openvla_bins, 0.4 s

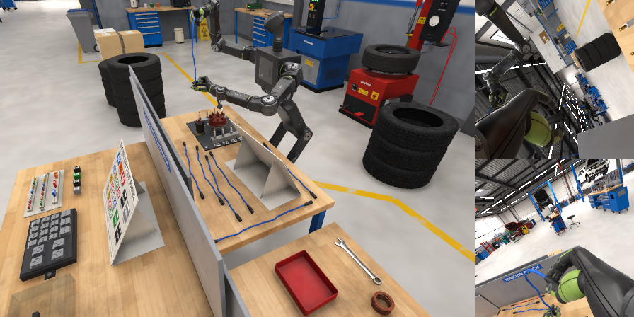R -244 -822 1545, 7 87 -48, -99 2 -11, 9, tips 16 32 125, 24 56 125, 6 55 125, -10 43 56, -22 42 51. L -268 -444 1581, -99 -6 13, -13 70 -70, 25, tips 14 -27 124, 23 -67 126, 6 -67 125, -10 -41 64, -22 -40 57. Base. Camera 1708, 0 -81 -59

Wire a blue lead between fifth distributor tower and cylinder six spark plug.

128 128 128 128 128 128 0 126 123 131 128 127 129 128 130 130 128 128 128 127 129 127 131 128 128 128 128 128 68 128 128 128 128 128 128 128 128 128 128 128 130 129 128 129 128 128 128
